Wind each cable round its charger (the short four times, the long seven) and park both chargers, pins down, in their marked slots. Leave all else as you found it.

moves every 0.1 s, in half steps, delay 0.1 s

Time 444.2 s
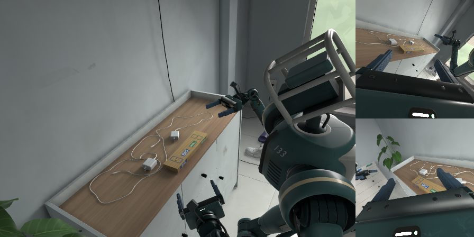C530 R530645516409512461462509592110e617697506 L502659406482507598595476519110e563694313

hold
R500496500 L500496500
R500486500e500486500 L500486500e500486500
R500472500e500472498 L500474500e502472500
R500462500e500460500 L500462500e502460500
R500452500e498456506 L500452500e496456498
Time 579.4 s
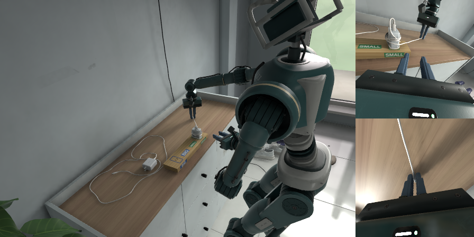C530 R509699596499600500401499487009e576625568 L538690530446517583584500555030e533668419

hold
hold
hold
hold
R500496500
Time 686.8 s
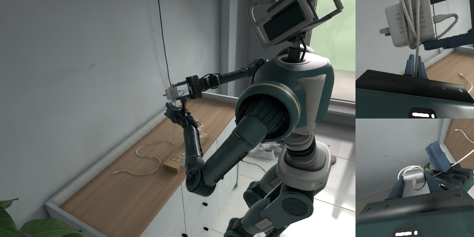C530 R487623529410499456520589459052e606622581 L478643534456500590580545539006e508655410

R500498500399500450500 L500500500504500494500
R502500500401500452500
R502500500399500450500
R500500500399500450500
R500498500399500450500
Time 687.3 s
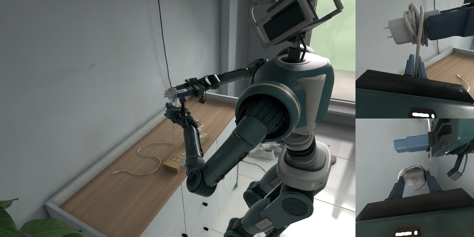C530 R487623529410500456544503410052e606621581 L478644534456500590582541540006e509656411

R500498500399500450500
R500498500401500452500
R500500500399500450500
R500500500399500452500
R500500500399500450500e492474506 L498500498
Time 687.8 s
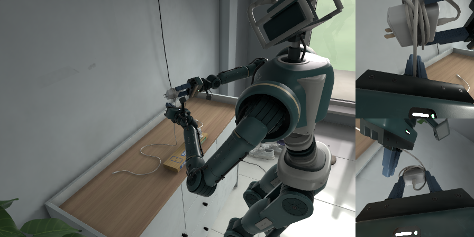C530 R487623529410500456523414454052e605620582 L478644534456500590582541540006e509656411

R500500500399500450500e488462509 L496500496
R500498500399502450500 L494500496
R500500500399504450500 L494500498
R500500500399506450500 L496500498
R500498500399506452500 L496500498
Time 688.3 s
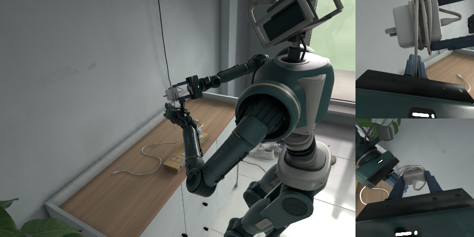C530 R487623529410500457478414546052e605615583 L477644534456500590582541540006e508655410

R500498500418502461500
R500500500440496473500 L498500500500500498524
R500498500467496488500 L500500500
hold
R500498498498500500500
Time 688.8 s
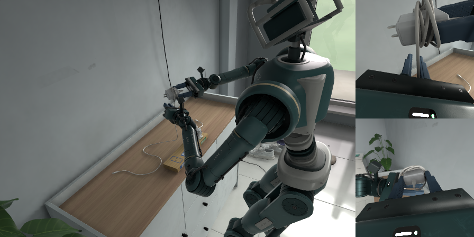C530 R487623529410500457459470586053e606621582 L476644533456500590582540540019e508655410

hold
R500500500
L502500498500500500514
L509498479506500492500
L519496455509500481500
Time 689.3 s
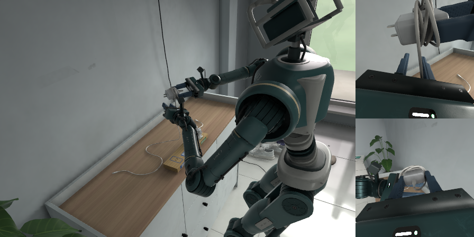C530 R487623529410500457459471586052e606621581 L477643533456500590583539540036e509655408

L532496428514500469500
L541494410522502459500e553520417
L539490414531504446500e566522420
L530484428540508432500e566518436
L514480459550512421500
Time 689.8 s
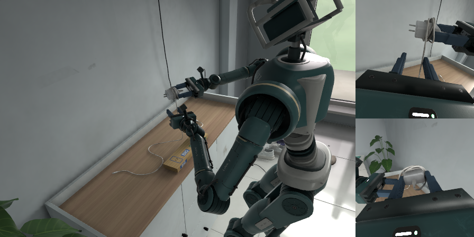C530 R487623529410500457459471586052e606621581 L486642513458499591591496542044e522660389

L497476486555514419500
L488476501557516419500
L486476501557516419500
L486474499559516416500
L486476499557516419500
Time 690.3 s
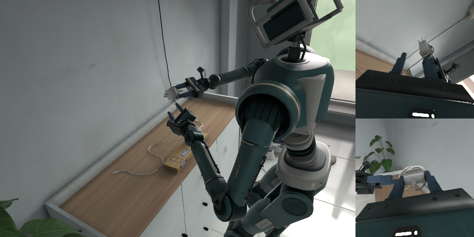C530 R487623529410500457459471586052e606621581 L485635510462482591559419508044e532665392

L483476511548512431500
L477476525537510446500
L478478533522506469500
L480486533
L489492523
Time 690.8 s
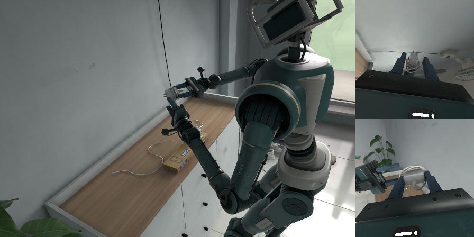C530 R487623529410500457459471586052e606621581 L480629514458471586513404474044e536669403

hold
L500500502
L500500500500500500500
L500500502500500500483
L496496508
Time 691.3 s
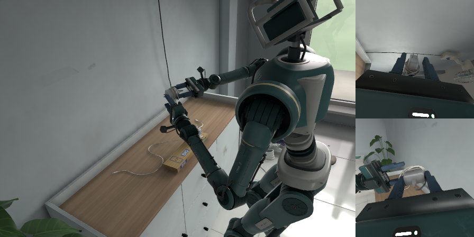C530 R487623529410500457459471586052e606621581 L479628517458471586513404474042e534668406

L489492519
L484486533
L478484541
L482486537
L487492525
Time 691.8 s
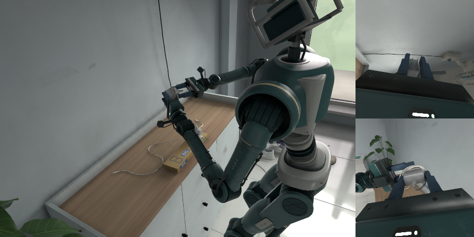C530 R487623529410500457459471586052e606621581 L475625525458470586513404474027e530667413

L495496510
hold
hold
L500500500500500500473
hold
hold
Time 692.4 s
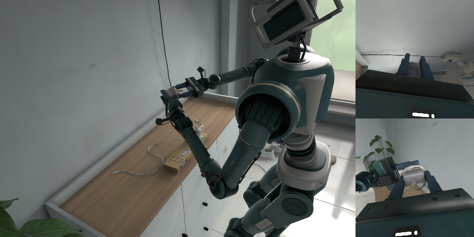C530 R487623529410500457459471586052e606621581 L474624527458471586513404474018e528667417

hold
hold
hold
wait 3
R500498498500500500514
hold
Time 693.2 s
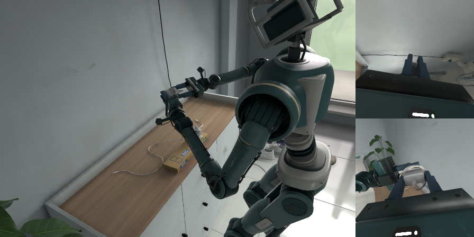C530 R487623529410500457459471586052e606621582 L474624527458471586513404474014e529667417

hold
hold
R502500500500500500512
hold
hold
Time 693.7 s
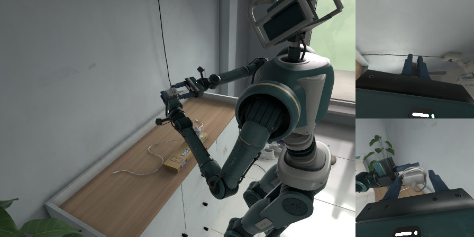C530 R487623529410500457459471586075e606620582 L474625527458471586513404474014e528667417

R500502498
R500502498506498504500
R500500498521498511500
R500500500541498522500
R500500500564498532500
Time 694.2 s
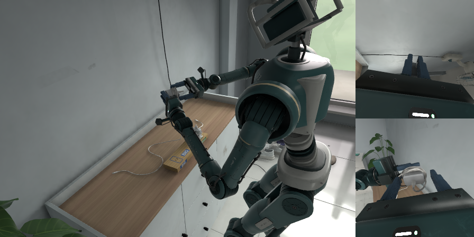C530 R487623529410500457460463584078e606621581 L474625527458471586513404474014e528667417

R500502500582500541500
R500500500595500549500 L498500498
R500500500587500543500e502512496 L496498498
R500502500562502529500e502510496 L494498498502500498500
R500502502541504518500 L494496496
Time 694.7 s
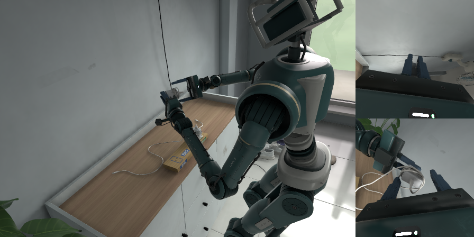C530 R487623529410499456485407533078e606627579 L473625527458471586514404474014e528667416

R500502502535504514500e503536482 L496496496
R498502504535506512500 L496498496
R498500502535506514500 L494502498
R500498500545504519500 L492500496
R500498500572502530500 L486500493
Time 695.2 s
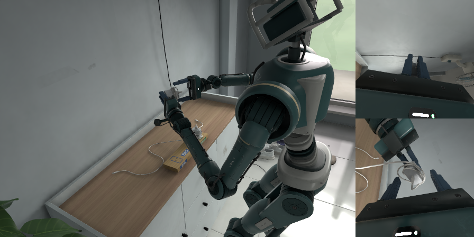C530 R487623529408501460500400498078e607634575 L472625526458470586513405473014e527666416

R500500500596502541500 L479500489
R500500500605498544500 L479500491
R500500500605496546500 L486500493
R500500500603492548500 L494498496
R502502498603490550500 L498498498
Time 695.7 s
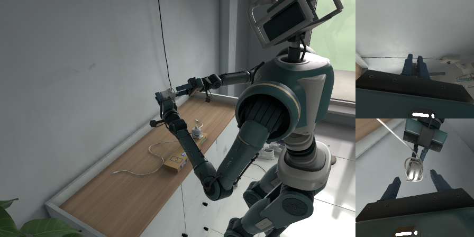C530 R486623529408501461531442425078e607628578 L467625524458471586513404473014e523665413

R502500500603492550500
R502500500603494550500
R500500500603498550500
R500500500601500552500
R500500500603500552500
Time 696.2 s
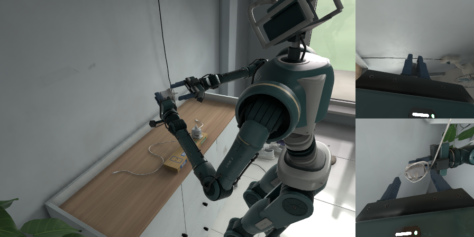C530 R487623529410500456539545420078e606621581 L467625524458470586513404473014e523664413

R500500500603500550500
R500498500603500552500
R500500500601500552500
R500502500601500550500
R500500500601502550500
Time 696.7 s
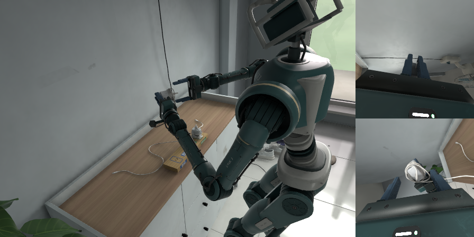C530 R487623529410499455495599509078e606622581 L467625524458471586513404473014e523664413

R500498500601502552500
R500498500603500552500
R500500500603500552500
R500502500603500550500
R500502500603500550500
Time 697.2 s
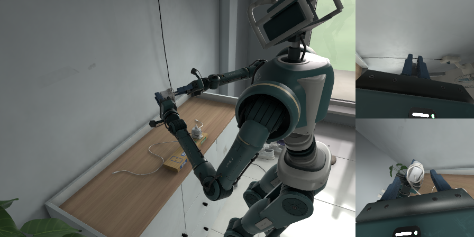C530 R487623529410499456461546579078e606623581 L467625524458471586513404473014e523664413

R500498500603500552500
R500500500603500552500
R500500500601500550500e503528488
R500500500603500552500e505538484
R500500500603502552500e503532486
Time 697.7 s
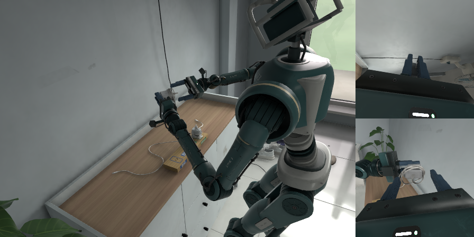C530 R487623529410500456464443574078e606626580 L467625524458470586513404473014e523664413

R500500500603504550500
R500500500605504548500
R500500500609506546500
R500498500607508544500
R500498500607504544500
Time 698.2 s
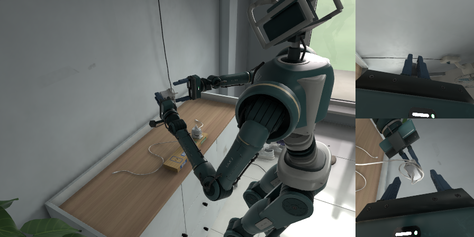C530 R487623529408501460508403478078e607633576 L467625524458471586513404473014e523665413

R500498502605498546500
R500500500603494548500
R500502498605492548484
R500502500603492548500
R500500500595492547500
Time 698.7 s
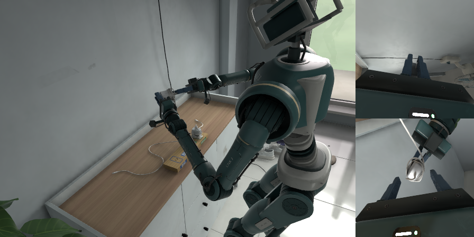C530 R487623529409501459538466414074e606625580 L467625524458470586513404473014e523665413

R502500500572496536500
R500500500545500523500
R500500500521502509500
hold
R500498500500500500500
